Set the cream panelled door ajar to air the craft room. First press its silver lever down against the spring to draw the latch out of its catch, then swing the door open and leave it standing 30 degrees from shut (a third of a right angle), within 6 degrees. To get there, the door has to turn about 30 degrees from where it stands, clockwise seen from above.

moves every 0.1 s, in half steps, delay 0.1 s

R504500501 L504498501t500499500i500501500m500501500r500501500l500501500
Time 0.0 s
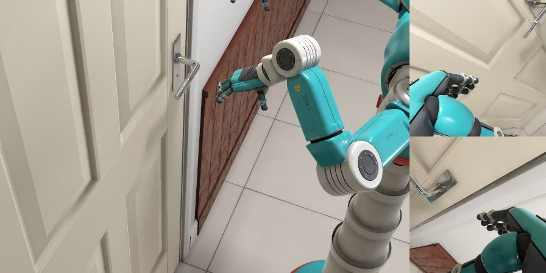C549 R541716543500600500407500537063t510492581i514569582m503570583r492570580l481569568e597702566 L532704456500600500593500463063t510508581i514431582m503430583r492430580l481431568e574702416

R505500504 L498506512503500502500t500494502i500503501m500502500r500502500l500501501
R506498505 L490516528509502505500t500480503i500510503m500507501r500504500l500502501
R507498511 L480530551514502508500t500491501i500505501m500502500l500502501
R509500515 L474542569520504511500t501479499i500512501m500505500r500505500l500504502
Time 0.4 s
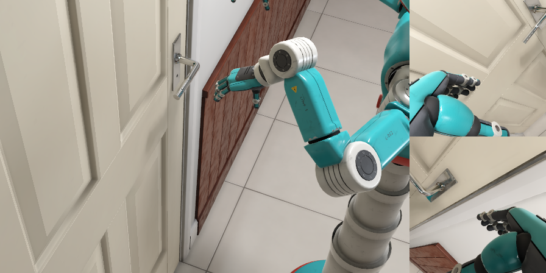C549 R541716544500600500407500537063t510492581i514569582m503570583r492570580l481569568e598702566 L530707460498600504592504462050t510496584i514437584m503435583r492433580l481433569e574702417

R511500519 L468550579523504513500t500506499i500498499m500500499
R513498523 L467556581523504513500t501488499i500506500m500507500r500505500l500504502
R514498527 L467558581523504513500t500510499i500498499m500503500
R516500528 L468558579523504513500t500509499i500497499m500501500r500501500l501500500
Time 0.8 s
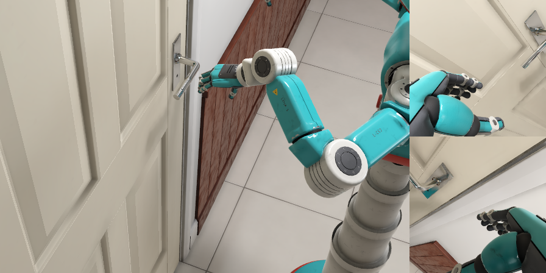C549 R542716548500600500407500537063t510492581i514569582m503570583r492570580l481569568e600703569 L522718477490597520590518461037t510488584i514442584m503439583r492438580l481437571e570706420

R516500528 L467560576521504512500t499508499i500499499m500502500r500503500l500503501
R516498528 L467564576521504512500t500498500i499500500m500502500
R514498527 L469566575523504513500t501478497i500510500m500507499l500502501
R514500527 L468568572524502514500t500493500i500504500m500503500
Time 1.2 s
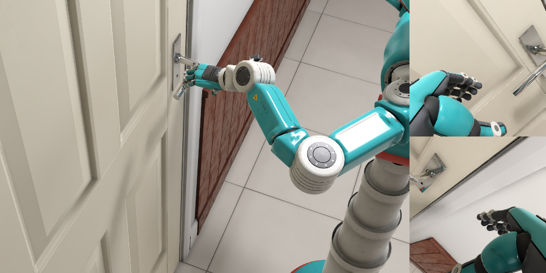C549 R545716554500600500407500537063t510492581i514569582m503570583r492570580l481569568e603703572 L514731494482592535587531462043t510494583i513441583m503441583r492441580l481440572e564713427

R514500524 L471570569523502513500t502476493i500515498m500508499
R512498520 L473572563523504513500t499513500i500496499m500498500
R509498515 L480562551515504510500i500493500
R507500508 L488546534506502505500
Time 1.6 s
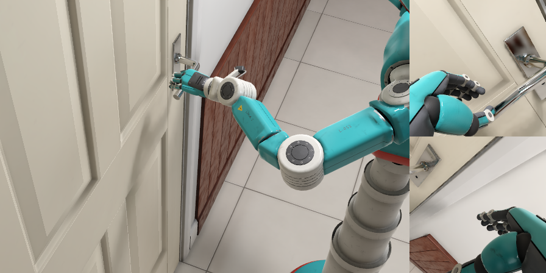C549 R547716559500600500407500537063t510492581i514569582m503570583r492570580l481569568e607704574 L507746508475583551583545467027t510484582i514448583m503445582r492442580l482440572e561725438

R506500505 L495526516t500507500
R504498501
R504498498 L503500500
hold
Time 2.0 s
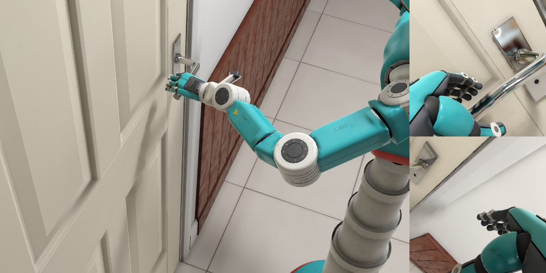C549 R547716560500600500407500537063t510492581i514569582m503570583r492570580l481569568e608704575 L506751512475582552582546467043t510496582i514442583m503443582r492442580l482440572e561729443

hold
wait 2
R504498498 L507496498
R505498497
hold
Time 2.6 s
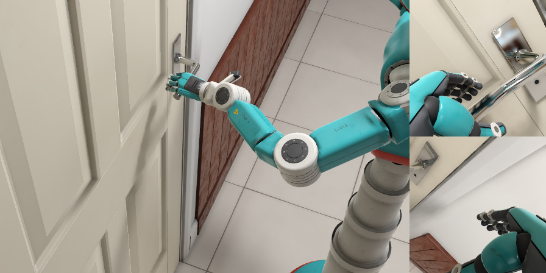C549 R547716560500600500407500537063t510492581i514569582m503570583r492570580l481569568e608704575 L506751511475582552582546467043t510496582i514442583m503443582r492442580l482440572e561729443

hold
L502500501t500499500m500501501r500501500l500501500
L499510507t500495500i500504500m500504501r500505500l500505500
L496522515t500490500i500510500m500510500r500511500l500510500
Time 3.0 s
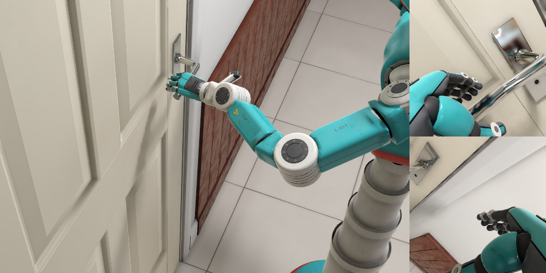C549 R548716559500600500407500537063t510492581i514569582m503570583r492570580l481569568e608704575 L506751512475582552582546467043t510495582i514442583m503443583r492442580l482442572e561729443

L495530519503500500500t500489500i500511500m500511500r500511500l500510500
L495532519t500496500i500505500m500506500r500505500l500505500
L498532516507498498500t500496500i500505500m500504500r500503500l500503500
L502530514511498496500t500494499i500505499m500502499r500502500l500502500
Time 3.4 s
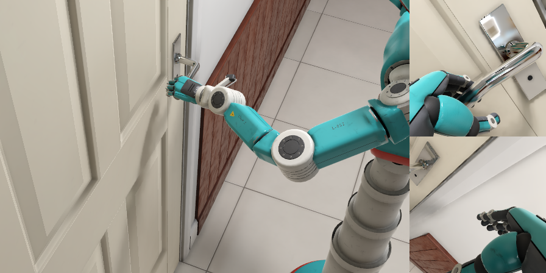C549 R548716559500600500407500537063t510492581i514569582m503570583r492570580l481569568e608704575 L504758516475581553582547468023t510486582i514452583m503453583r492453580l482452572e561733448

L507528511520498491500t502479493i500513497m500507498
L510526510530500488500t500499500i500501500m500501500
L510526513535498485500i500497501
L510524516535498485500i500494501m500497501
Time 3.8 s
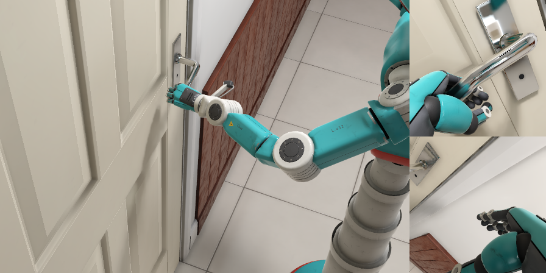C549 R548716559500600500407500537063t510492581i514569582m503570583r492570580l481569568e608704575 L504763518480573566586545476007t511476580i514459582m503457582r492455580l481453572e563737452

L511524519535498485500
L512522520535498485500t500502500
L512518520531498486500
L512512517526500490500l501501500
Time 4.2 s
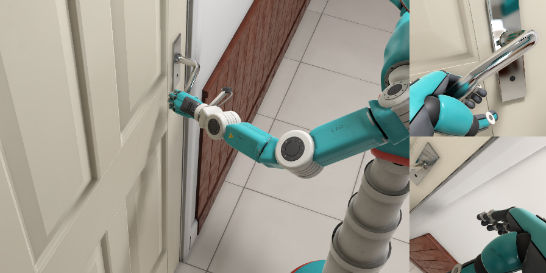C549 R548716559500600500407500537063t510492581i514569582m503570583r492570580l481569568e608704575 L505768522486556582591540488017t510483582i514455583m503455583r492455580l481453572e565741457

L517506508515502494500
L524502499507504498500
L540498488503506500500
L556496478500508500500
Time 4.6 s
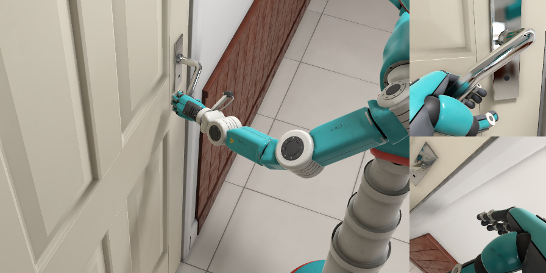C549 R547716559500600500407500537063t510492581i514569582m503570583r492570580l481569568e608704575 L508769523490549587592538490018t510483582i514455583m503455583r492455580l482454572e566743458

R507498501 L569494465495510503500
L574490454489512507500
L569482448481516511500
L559476445473516514500
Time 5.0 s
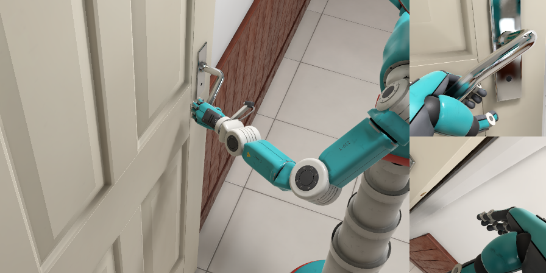C549 R548716559500600500407500537063t510492581i514569582m503570583r492570580l481569568e608704575 L521768514495554584590540480018t510483582i514455583m503455583r492455580l482454572e572746444

L552474447471516518500
L548472449469516519500
L549468447471518518500l500499500
L556468442472520516500
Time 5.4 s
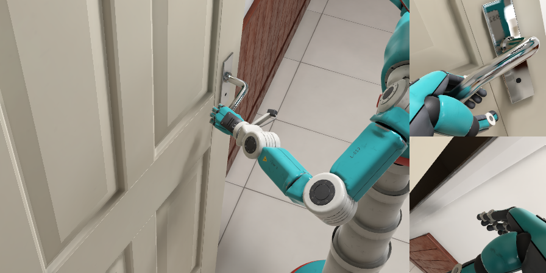C549 R548716559500600500407500537063t510492581i514569582m503570583r492570580l481569568e608704575 L531763503496570571581544461018t510483582i514455583m503455583r492455580l482454572e575739428

L567474435480522509500
L575482432490522500500
L573492433498520496500
L567498438501518493500
